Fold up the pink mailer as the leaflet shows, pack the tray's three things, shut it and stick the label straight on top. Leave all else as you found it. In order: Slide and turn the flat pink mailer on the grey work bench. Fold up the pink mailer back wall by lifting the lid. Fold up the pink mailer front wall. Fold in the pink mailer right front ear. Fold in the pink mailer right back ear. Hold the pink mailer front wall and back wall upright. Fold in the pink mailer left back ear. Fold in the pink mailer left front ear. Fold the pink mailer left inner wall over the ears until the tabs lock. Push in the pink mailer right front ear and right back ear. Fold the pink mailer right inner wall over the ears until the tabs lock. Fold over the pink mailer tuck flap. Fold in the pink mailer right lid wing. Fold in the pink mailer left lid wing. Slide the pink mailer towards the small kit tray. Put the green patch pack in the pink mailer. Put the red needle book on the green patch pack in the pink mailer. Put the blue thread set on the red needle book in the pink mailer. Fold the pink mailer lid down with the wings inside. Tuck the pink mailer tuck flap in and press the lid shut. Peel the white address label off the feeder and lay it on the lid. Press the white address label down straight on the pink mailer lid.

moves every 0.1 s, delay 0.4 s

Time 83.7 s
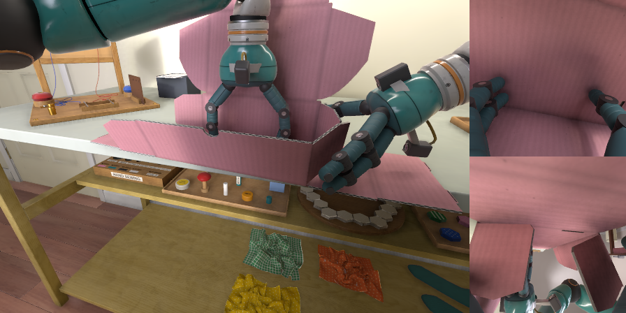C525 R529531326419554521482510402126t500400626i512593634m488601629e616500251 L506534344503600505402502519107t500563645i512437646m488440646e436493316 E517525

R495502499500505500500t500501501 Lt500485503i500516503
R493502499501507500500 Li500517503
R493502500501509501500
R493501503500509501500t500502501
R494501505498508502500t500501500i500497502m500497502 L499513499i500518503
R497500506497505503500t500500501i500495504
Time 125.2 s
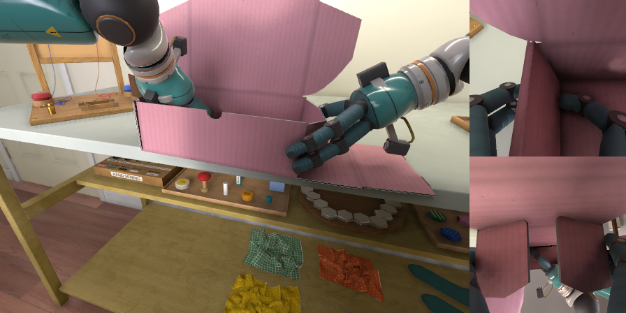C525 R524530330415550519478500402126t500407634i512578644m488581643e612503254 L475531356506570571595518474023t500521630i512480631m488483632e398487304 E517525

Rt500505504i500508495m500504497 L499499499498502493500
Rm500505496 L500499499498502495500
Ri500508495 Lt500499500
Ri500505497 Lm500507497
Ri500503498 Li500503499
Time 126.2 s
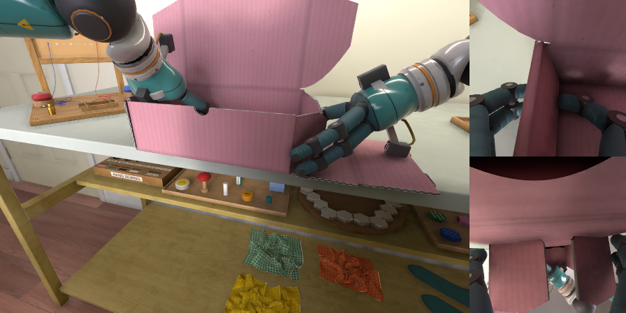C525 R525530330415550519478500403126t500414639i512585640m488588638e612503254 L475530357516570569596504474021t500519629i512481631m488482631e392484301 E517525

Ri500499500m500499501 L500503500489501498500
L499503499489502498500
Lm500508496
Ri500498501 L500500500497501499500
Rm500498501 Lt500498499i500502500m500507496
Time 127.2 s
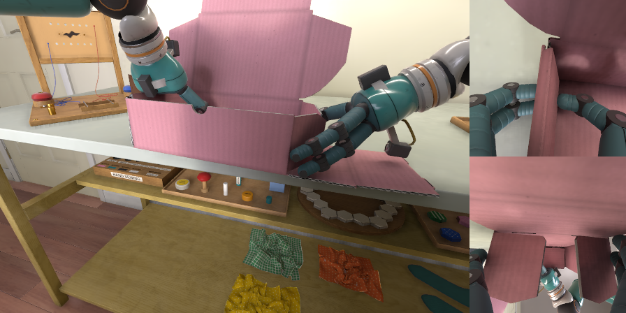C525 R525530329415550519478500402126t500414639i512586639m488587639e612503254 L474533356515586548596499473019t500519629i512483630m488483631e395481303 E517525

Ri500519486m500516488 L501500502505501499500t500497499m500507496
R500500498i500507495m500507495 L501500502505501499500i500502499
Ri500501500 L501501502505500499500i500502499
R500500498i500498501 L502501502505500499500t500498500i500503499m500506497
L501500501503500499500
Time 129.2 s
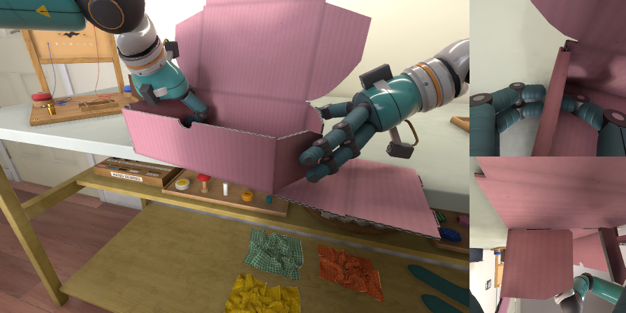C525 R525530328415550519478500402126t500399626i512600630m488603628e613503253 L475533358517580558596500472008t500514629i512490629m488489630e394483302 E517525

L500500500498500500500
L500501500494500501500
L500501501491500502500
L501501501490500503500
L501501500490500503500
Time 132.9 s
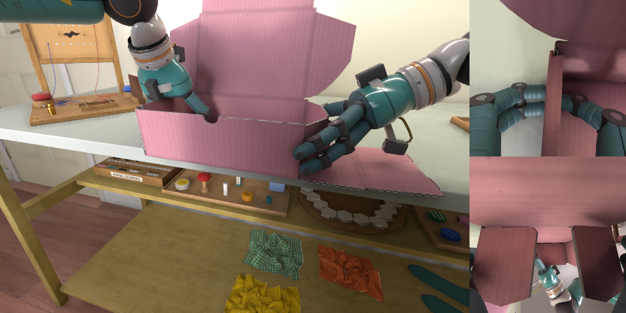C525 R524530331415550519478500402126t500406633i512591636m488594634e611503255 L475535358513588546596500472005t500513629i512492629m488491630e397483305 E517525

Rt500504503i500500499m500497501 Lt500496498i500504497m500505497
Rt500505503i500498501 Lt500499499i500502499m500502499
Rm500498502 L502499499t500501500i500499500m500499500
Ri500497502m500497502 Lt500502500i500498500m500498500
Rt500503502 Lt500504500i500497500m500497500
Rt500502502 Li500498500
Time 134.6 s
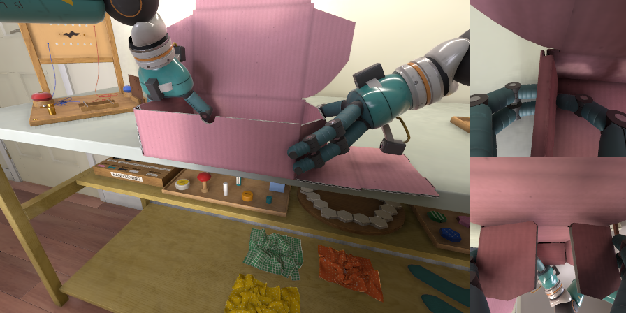C525 R524530331415550519478500402126t500411636i512586639m488590636e611503255 L475535358513588546596500472016t500518629i512485630m488485630e397483305 E517525

Lt500500499m500503498
Lm500504498
Lt500499499i500503498
Lt500499500
Rm500497502 Li500501500m500502499
L500499500501501500500t500497500
L499499500502502500500t500496499i500502500m500503499
L499499500502502501500
L499500500501502501500t500497499i500503499
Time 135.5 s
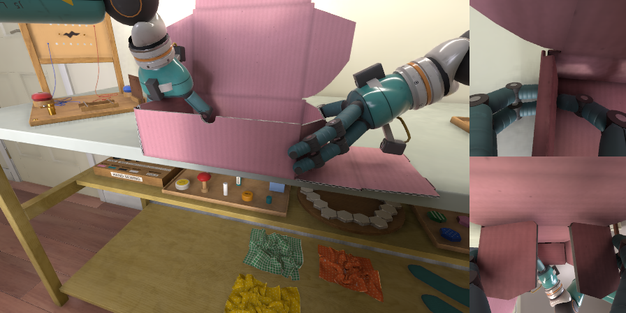C525 R524530331415550520478500403126t500411636i512586639m488590636e611503255 L475535358513588546596500472015t500518629i512486629m488486630e397483305 E517525

L499500500t500497499m500503499
L499500500501501500500i500503499
Rm500496502 L500500500502500500500m500503499
L500501500502500500500i500503499
L500503500502500500500t500498499m500503499
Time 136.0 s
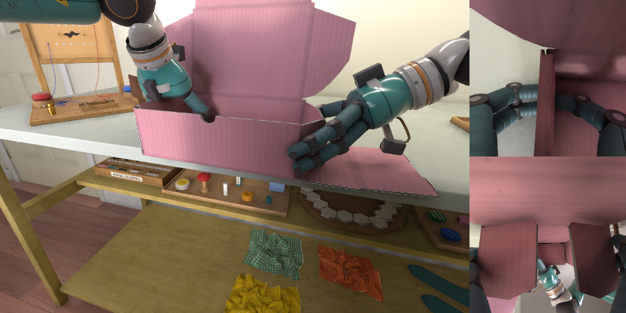C525 R524530331415550519478501402126t500411636i512585640m488590636e611503255 L475535358514587548595501469012t500515629i512487630m488487630e396483304 E517525

L500504500503500500500i500503499
L500505499503501499500t500497499
R499500500 L501507499503501499500
L500510499503500499500i500503499
L500512499503500499500
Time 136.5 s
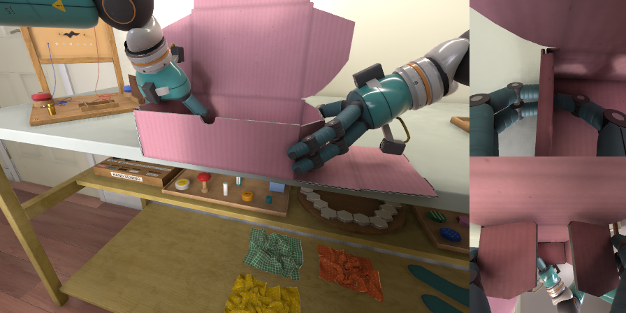C525 R524530331416550519478501402126t500411636i512585640m488589637e611503255 L475535358514585551595503469009t500514629i512488629m488488630e396483304 E517525

Li500503500
hold
hold
L500513499
L500515499
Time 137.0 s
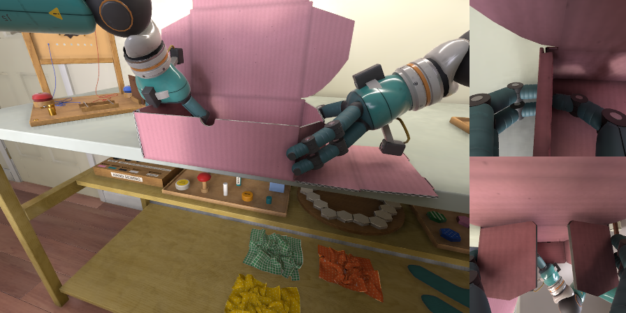C525 R524530331416550520478501402126t500411637i512585640m488588637e611503255 L475536358515583553595503469008t500512628i512488629m488488629e395484303 E517525

L500517499
L500518499
L499519499
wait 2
L500512501507500497500
L501506503511500496500e492505493
L501503504512500496500
L501501504512501496500
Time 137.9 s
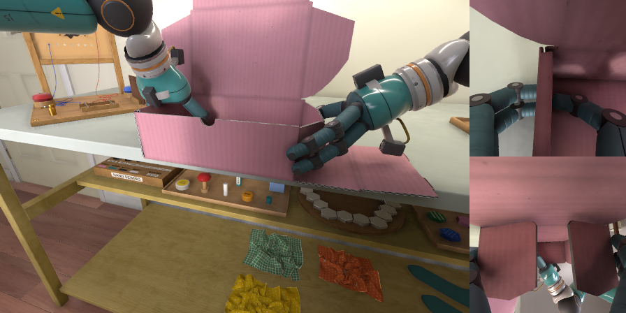C525 R524530331416550520478501403126t500411637i512584640m488588637e611503255 L475536359515584552595503469007t500512628i512488630m488488629e396484304 E517525

L501502503511501497500
L501505502509500497500m500503499
L500508501
L500511500
L500514500i500504498
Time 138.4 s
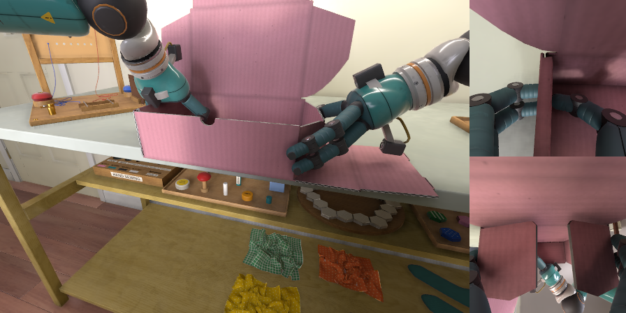C525 R524530331416550520478501402126t500411637i512584640m488588637e611503255 L475534360517578560595503469008t500512628i512487631m488488630e394483302 E517525

L499516500i500503498
hold
hold
L500516501
L500517501
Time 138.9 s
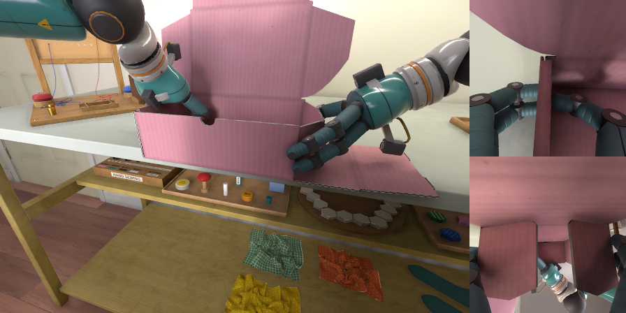C525 R524530331416550520478501403126t500411637i512584640m488588637e611503255 L476534360519576562595502469008t500512628i512487631m488488630e393484302 E517525

L500518502
L501519503
Ri500497501 L501520503
L501520503
L501521503
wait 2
L501520503507500498500i500503499m500502499
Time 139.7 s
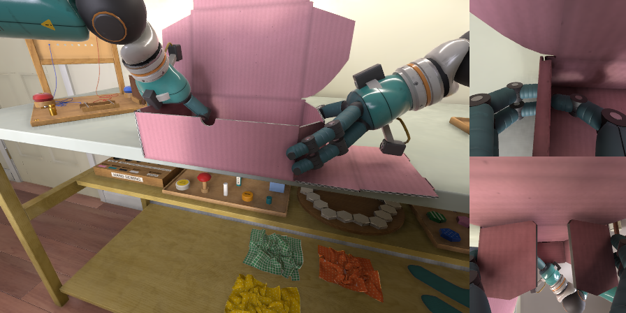C525 R524530331416550520478501403126t500411637i512584640m488588637e611503255 L476534361518576562595502469008t500512628i512487630m488487630e394484303 E517525

Li500501500m500501500
L500519502t500501500i500499500m500499500
Lt500503500i500498500m500498500
L500518502t500504500i500497500m500497500
L499516502t500504500i500497500
L499514501505499499500m500498500
L498512501504499499500
L498508501504499499500
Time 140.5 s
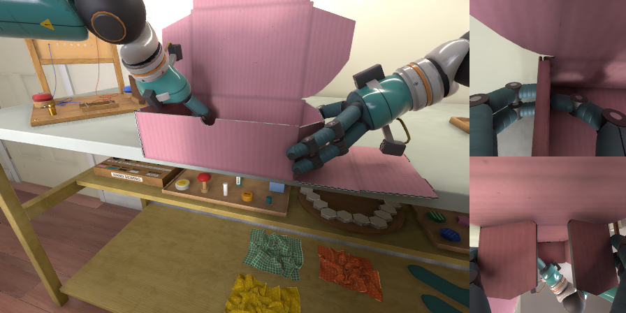C525 R524530331416550520478501403126t500411637i512584640m488588637e611503255 L476534360519576562595502468010t500512628i512485631m488486630e394484302 E517525

L498505500503499500500t500501501
L498502500t500502501
L498499500502499500500t500502501
L498497500501499500500
L499495500501499500500t500501501
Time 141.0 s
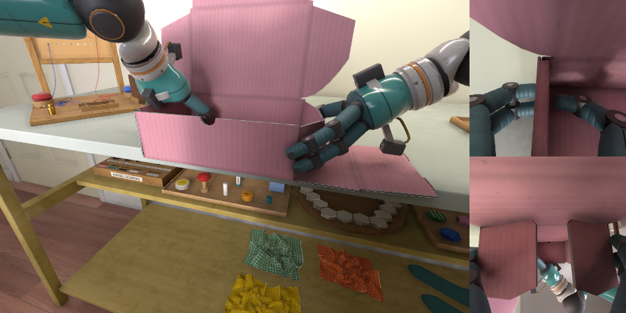C525 R524530331416550520478501403126t500411637i512584640m488588637e611503255 L476534360520576561595502468017t500516628i512482631m488483630e393484302 E517525

Li500501500
L500499500500500500500
Lt500499500
hold
L499500499499500500500t500502499i500497499m500497500
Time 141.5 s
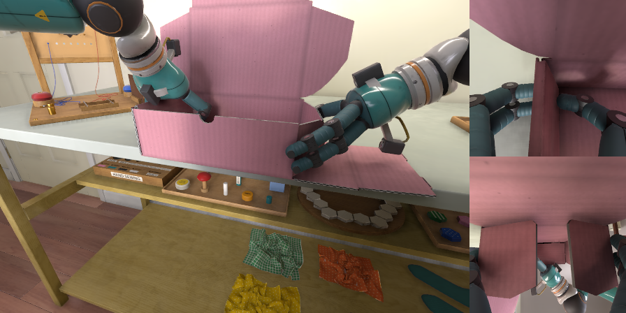C525 R523530331415550519478500402126t500412637i512584640m488587637e611503255 L476532360519577561595502468020t500519629i512482631m488483630e393483302 E517525

L498501496493500501500t500503499i500496499
L497501492487500502500
Rt500502501i500497502m500498502 L496501490483501503500t500502500i500499500
Rt500503502m500497502 L496502489482501503500
Ri500496502m500496502 L497502489483501503500
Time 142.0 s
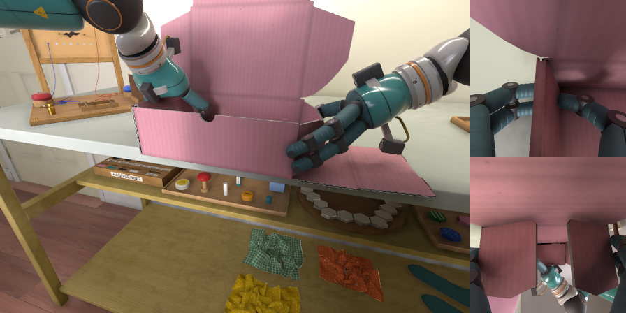C525 R523530331415550519478500402126t500412637i512584640m488587637e611503255 L476532359519577561595502468021t500520630i512482631m488482630e393483302 E517525

Rt500504503i500494503m500495503 L497502489483501502500
Rt500505503i500493503m500494503 L496502490483501502500t500499499
Rt500506503m500494503 L496501491484501501500t500498499i500504500m500504500
Rt500507503i500492504m500494503 L497501493487501500500t500498500i500505500m500505500
Rt500508503i500491504m500494503 L497501495490501498500t500499500i500505500
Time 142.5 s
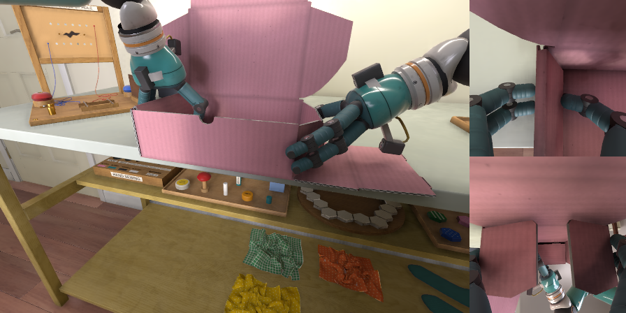C525 R523530331415550519478500402126t500413638i512584640m488587638e611503255 L474533354515592536594497467027t500524630i512479630m488480630e395479304 E517525

Rt500508504i500490505m500493504 L498501497493501495500i500502500m500505500
Ri500489505 L498501499496501494500t500498499m500500499
Rt500506503m500492504 L498501500497501494500t500495498i500501499m500501499
L498500500498501494500t500492496i500503498m500502498
Rm500491504 L498500500498500495500t500493497
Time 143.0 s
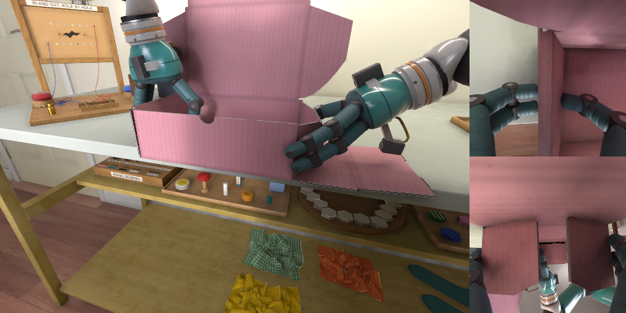C525 R523530330415550519479500402126t500416639i512582641m488585639e611503255 L472533348516598510594488467023t500523630i512483631m488483631e398478306 E517525

L498500500498500496500t500493497i500504499m500504499
L499499501499501496500i500504500m500504499
L499499500499501497500
L499500500499500497500t500496498i500503500m500504499
L499500500499500497500i500504500
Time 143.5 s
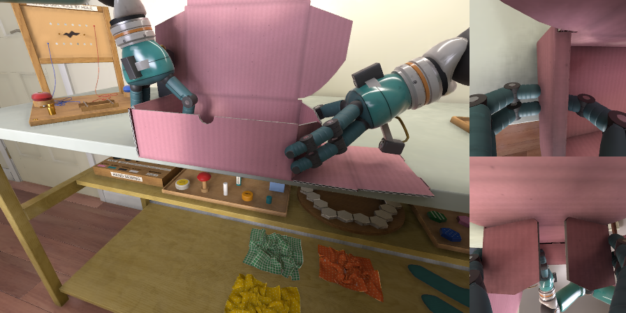C525 R523530330415550518479500402126t500416639i512582642m488585639e610503255 L471533348526596504591476467017t500519628i512485629m488485629e394479304 E517525

L500500500t500496499m500503500
Lt500496499m500503500
Lt500496499i500503500m500504500
Lt500495498i500504499m500504499
Rt500504503i500491504m500494503 Li500505499m500505499
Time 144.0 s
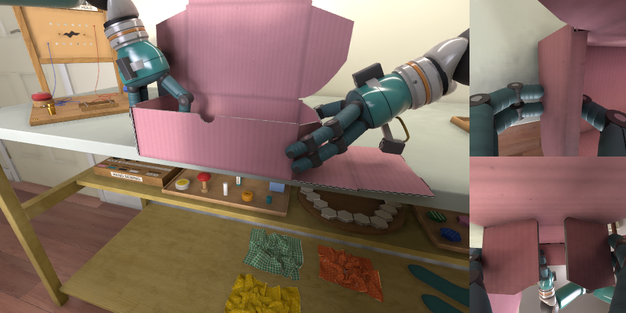C525 R524530330415550518479500402126t500416639i512582642m488585639e610503255 L471533348532595502589470467011t500516628i512488629m488488628e392479302 E517525

Rt500501501i500497501m500498501 Lm500505498
Rt500499499i500501499m500501499
Rt500499498i500502498m500502498 L501500499500500499500
R500501500t500497498i500503498m500503498
R500500500t500495497i500504498m500504498
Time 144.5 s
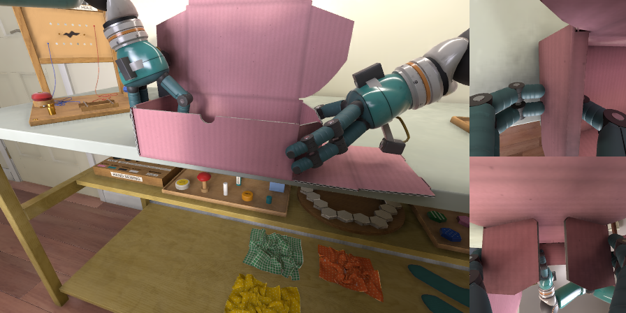C525 R524530330415550518479500402126t500415639i512582642m488585639e611503255 L471533348532595502589470467008t500514629i512489630m488489630e392479302 E517525

Rt500490493i500514491m500512493
Rt500491493i500512492
Rt500493494i500509494m500507496
Rt500496497m500501500
Rm500499500
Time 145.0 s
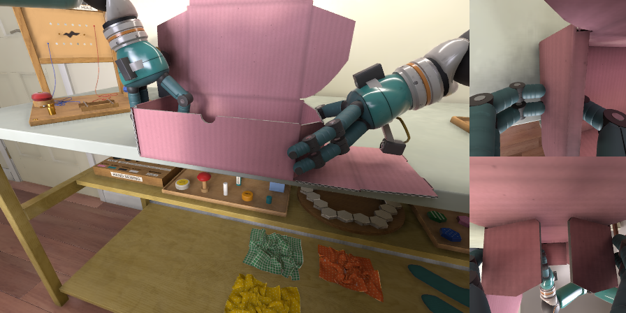C525 R524530331415550519478500402126t500411636i512587639m488590636e611503255 L471533348533594502589469467008t500515629i512489630m488490630e392479302 E517525

Rt500499499
R501500500
R502500499
R505500498500501499500m500501500
R513499495499502498500t500501501i500499501
R522497491499504497500
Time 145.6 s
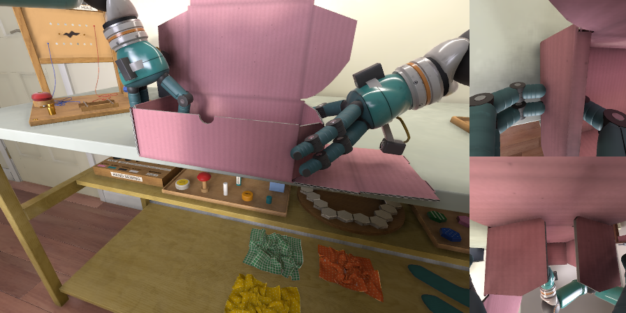C525 R524530331415550519478500402126t500402629i512598632m488596632e611503255 L471533348533594502589469467008t500515629i512490630m488490630e392479302 E517525

R526491487499504497500
R526484485499504497500t500503503i500496502m500496502
R522473482499503497500t500511509i500489507m500489507
R515465481499501496500t500511509i500489507m500489507
R502464486498500496500t500512509i500490507m500490507
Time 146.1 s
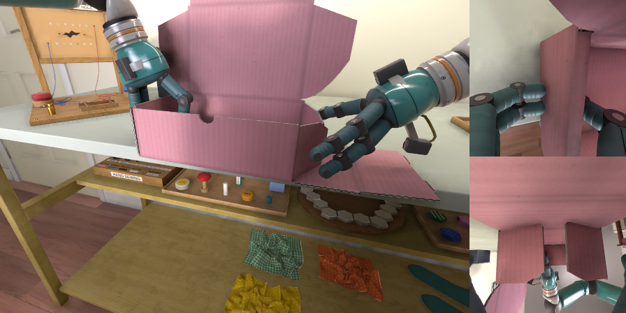C525 R531529328418553522474500404126t500403630i512597632m488597632e615500251 L471533348533594502589469467008t500515629i512490630m488490630e392479302 E517525

R490469493498500497500t500513508i500488508m500488508 Lm500505497
R476477502498500498500t500513507i500487508m500487508
R464483509497501498500t500511505i500486506m500486506
R457486514496502498500t500508502i500486503m500485503
R454489517497502498500t500506501i500488501m500487501
